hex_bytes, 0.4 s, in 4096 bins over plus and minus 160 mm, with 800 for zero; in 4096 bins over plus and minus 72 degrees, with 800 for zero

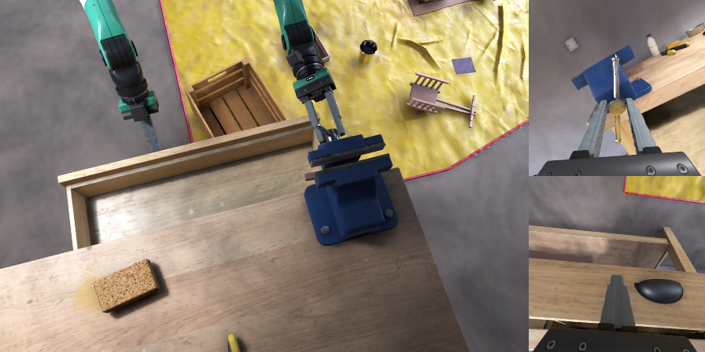R -290 957 399, 15 83 -55, 97 0 25, 0. L 121 804 362, 25 0 -97, -88 40 -23, 32. Base. Camera 1010, -2 95 32, 100 2 0

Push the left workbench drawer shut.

64380A9418077AB7FBFFF7FD7FE71B7FF7FC8091A0800800800
